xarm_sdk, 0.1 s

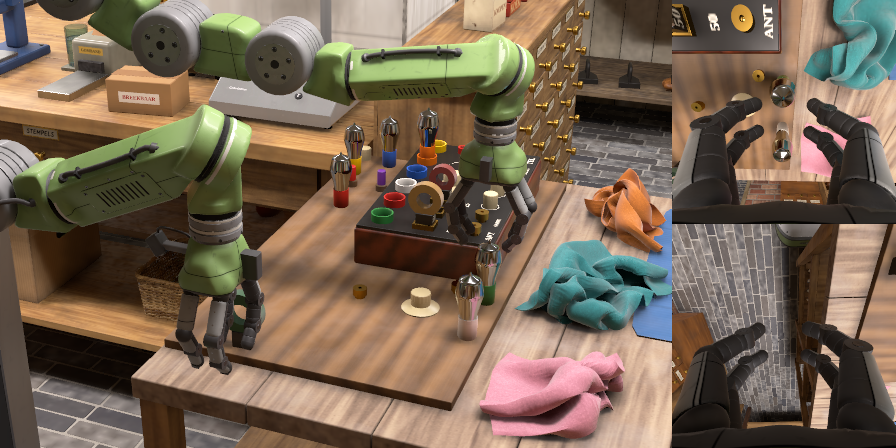R 503 -180 152, 0 0 -100, 0 100 0, 40, tips 18 -28 146, 18 28 146, -18 28 146, -18 -28 146. L 707 261 139, 0 0 -100, 100 1 0, 49, tips 19 33 147, 18 -32 146, -18 -32 147, -18 33 146. Base. Camera 1036 -1121 821, -34 84 -43, 93 38 0
right.set_servo_cartesian([502.9, -180.0, 152.0, -180.0, -0.1, 180.0])
right.set_gripper_position(268)
right.move_thumb(18.4, -27.8, 146.2)
right.move_index(18.4, 27.9, 146.5)
right.move_middle(-18.4, 28.2, 146.3)
right.move_ring(-18.4, -28.2, 146.4)
left.set_servo_cartesian([706.8, 261.4, 139.0, -180.0, -0.3, 90.6])
left.set_gripper_position(331)
left.move_thumb(18.8, 32.7, 146.6)
left.move_index(18.4, -32.4, 146.3)
left.move_middle(-18.4, -32.5, 146.6)
left.move_ring(-18.4, 32.7, 146.4)
base.move(0.0, 0.0, 0.0)

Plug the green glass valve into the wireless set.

right.set_servo_cartesian([503.0, -180.0, 151.9, -180.0, 0.0, 180.0])
right.set_gripper_position(270)
right.move_thumb(18.4, -28.1, 146.3)
right.move_index(18.4, 28.2, 146.5)
right.move_middle(-18.4, 28.5, 146.5)
right.move_ring(-18.4, -28.5, 146.5)
left.set_servo_cartesian([705.6, 262.2, 138.9, -180.0, -0.2, 90.6])
left.move_thumb(18.8, 32.8, 146.6)
left.move_index(18.4, -32.5, 146.2)
left.move_middle(-18.4, -32.5, 146.5)
left.move_ring(-18.4, 32.7, 146.3)
